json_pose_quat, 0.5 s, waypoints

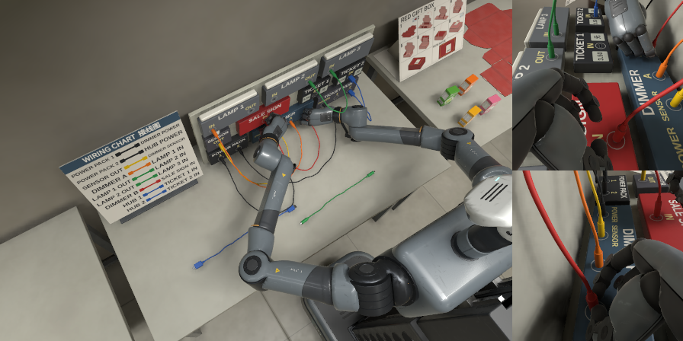R 743 -93 45, 79 6 -62, 10 97 23, 0, tips 16 34 108, 25 55 110, 6 45 63, -14 43 56. L 714 107 177, 79 -1 -61, -15 97 -21, 9, tips 17 -28 108, 26 -65 109, 6 -44 75, -13 -40 67. Base. Camera 122 504 1279, 37 -22 -90, -50 -86 0
{"right": {"position": [0.743, -0.093, 0.045], "rotation": [0.431, 0.095, 0.894, 0.081], "gripper": 0.000, "thumb": [0.016, 0.034, 0.108], "index": [0.025, 0.055, 0.110], "middle": [0.006, 0.045, 0.063], "ring": [-0.014, 0.043, 0.056]}, "left": {"position": [0.714, 0.107, 0.177], "rotation": [0.435, -0.115, 0.891, -0.064], "gripper": 0.009, "thumb": [0.017, -0.028, 0.108], "index": [0.026, -0.065, 0.109], "middle": [0.006, -0.044, 0.075], "ring": [-0.013, -0.040, 0.067]}, "base": [0.000, 0.000, 0.000]}

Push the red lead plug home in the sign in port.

{"right": {"position": [0.745, -0.093, 0.043], "rotation": [0.431, 0.095, 0.894, 0.080], "thumb": [0.022, 0.058, 0.091], "index": [0.024, 0.033, 0.092]}, "left": {"position": [0.734, 0.099, 0.146], "rotation": [0.443, -0.114, 0.887, -0.065], "gripper": 0.010, "thumb": [0.018, -0.028, 0.108]}}
